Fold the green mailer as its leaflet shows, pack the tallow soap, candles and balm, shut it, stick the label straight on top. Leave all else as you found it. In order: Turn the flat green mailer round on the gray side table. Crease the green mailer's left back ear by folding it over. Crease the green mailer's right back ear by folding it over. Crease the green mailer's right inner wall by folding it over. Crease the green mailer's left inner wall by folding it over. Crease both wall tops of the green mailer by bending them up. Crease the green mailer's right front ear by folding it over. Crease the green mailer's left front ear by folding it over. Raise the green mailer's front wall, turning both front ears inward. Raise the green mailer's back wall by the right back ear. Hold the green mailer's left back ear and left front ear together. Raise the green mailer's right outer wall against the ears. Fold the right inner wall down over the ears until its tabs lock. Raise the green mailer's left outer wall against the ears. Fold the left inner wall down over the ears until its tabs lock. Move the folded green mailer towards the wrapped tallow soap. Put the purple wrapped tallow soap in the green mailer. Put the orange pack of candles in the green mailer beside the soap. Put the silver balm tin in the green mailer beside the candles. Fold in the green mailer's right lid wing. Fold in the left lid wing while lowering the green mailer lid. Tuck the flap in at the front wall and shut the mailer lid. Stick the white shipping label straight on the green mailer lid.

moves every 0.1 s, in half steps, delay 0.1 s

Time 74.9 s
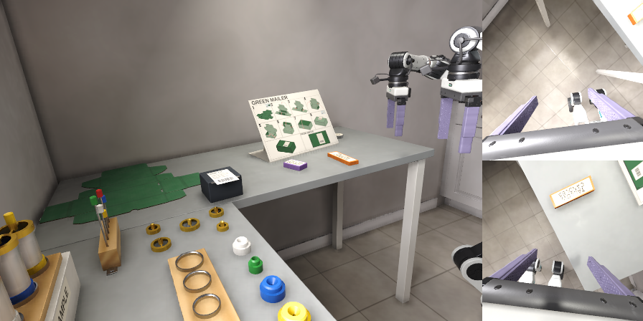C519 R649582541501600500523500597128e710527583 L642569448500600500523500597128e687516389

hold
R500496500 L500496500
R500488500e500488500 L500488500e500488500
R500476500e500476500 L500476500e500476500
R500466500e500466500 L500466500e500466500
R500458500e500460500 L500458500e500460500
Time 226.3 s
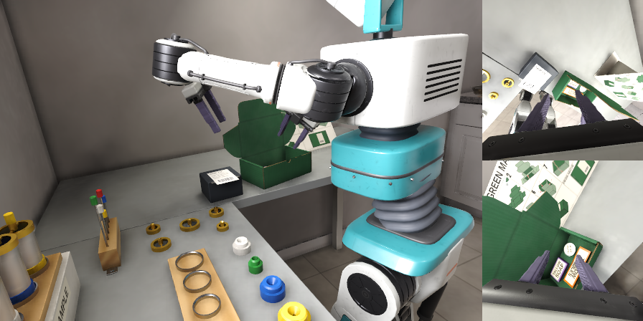C519 R541577526473576559558562447066e609516542 L481552504538590519519472594064e468499416

R500502500471582563500e502504501 L518490543497470478500
R500500500471582563500e502504501 L518492543495470476500
R500500500469584562500e498498499 L522500544494472478500
R500500500469584562500e498500499 L524510542494472478500
R500498500471582563500e503498502 L524516538493472475500
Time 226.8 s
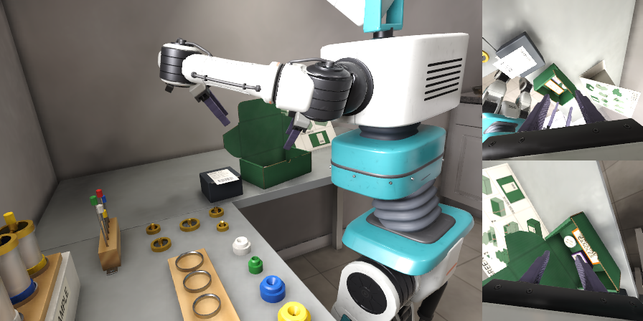C519 R541577526474577558456544422066e609516542 L487551517551581529483477596064e469502424

R500500500473582564500e502502501 L525522533493472475500
R500502500471582563500e502508501 L526528529492474477500
R503502502470578557500e506500499 L525530526491474476500
R520498510470558537500 L525530523492474474500
R540498520469534515500 L526536519490476473500
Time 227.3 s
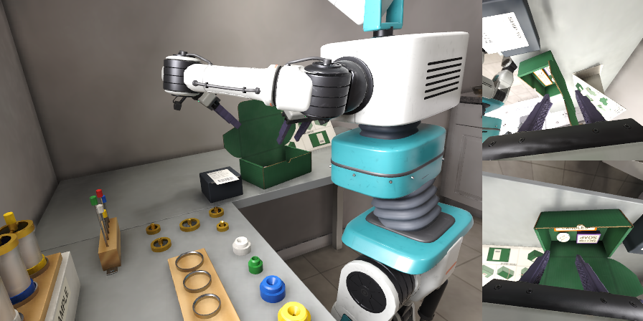C519 R542578526474578557406493466066e610516542 L493558524560571536458490590064e469507427

R549496528470522507500 L533542522493480480500
R549498531470520507500 L541556522493484485500
R545496533470520507500e593502512 L527538515
R543494536470522507500e592500506
R540494540471522509500e586508498
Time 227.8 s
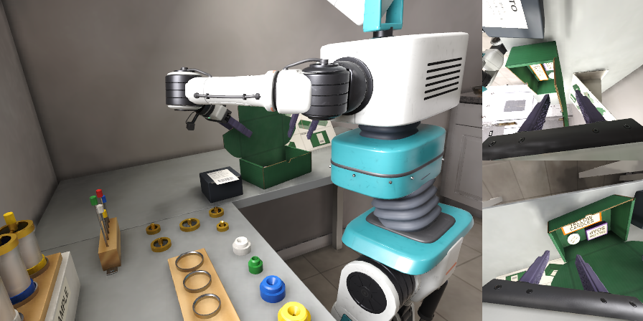C519 R554576535477590538403478493066e632518546 L501567529565564541445502584064e469515428

R538494543471522509460e575514493
R534490548471522506460e566510491
R532490548471524506460
R528490550471524506500
R522490551472524504500
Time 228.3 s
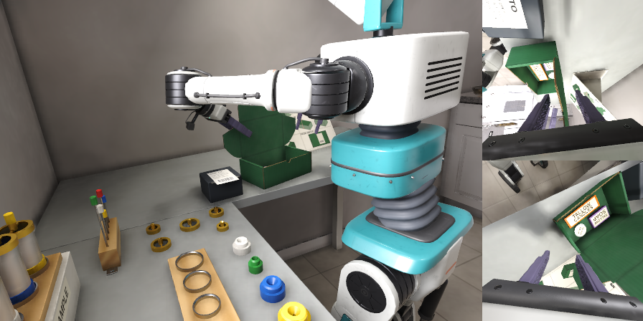C519 R564574547477596516406474521056e652520545 L501568529565564541445502584064e469515427

R517488555472524504471
R511488556472524504500
R506488556473524503500
R498488556473524503500
R487486558473526503500 L500500500
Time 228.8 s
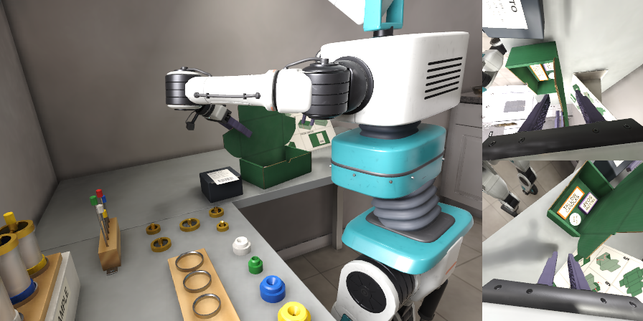C519 R567571562475597495415480548017e656521544 L501568529565564541445502584064e469515427

R477484555473526503500
R463486547474526505500
R452490539475526507500
R443498520476526509500
R437508498476526509500
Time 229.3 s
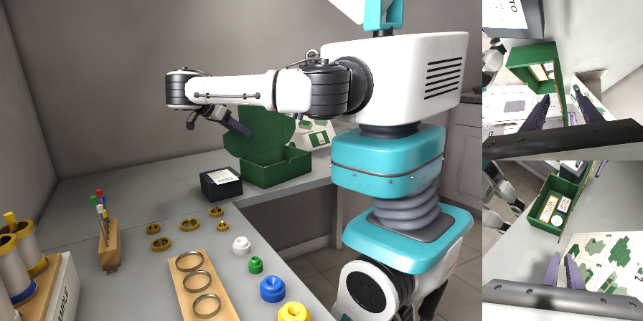C519 R558567574467591476430493571016e641521546 L501568529565564541445502584064e469515427

R444522478474526511500
R455528470477524511500
R478520479487516508500
R493506492
hold
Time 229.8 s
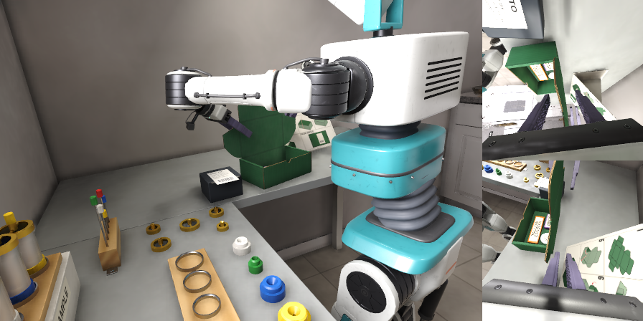C519 R546572569454583468445502583016e636526546 L501568529565564541445502584064e469515427

R500500500500500500500
L503504502500498500465
L517516510
L528528516
L523522512
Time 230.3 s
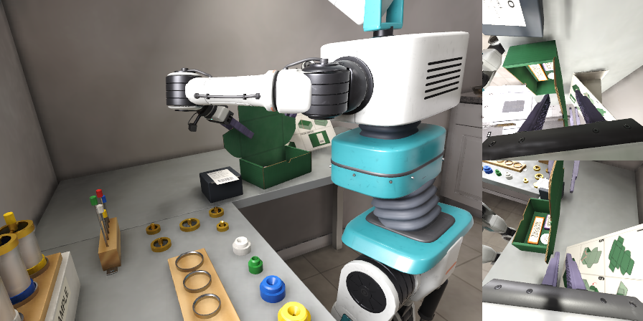C519 R546572569454583468445502583016e637527546 L504571531564564541444502583050e469516429

hold
hold
L498500499500500500471
hold
hold
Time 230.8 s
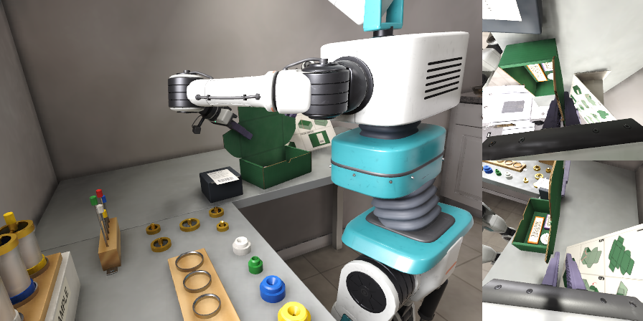C519 R546572569454583468445502583016e637527546 L505572531564564541444502583002e469517429

hold
R501500498
R506500492
R512500484499498502540
R518498476496498509540
R521498471491500516540
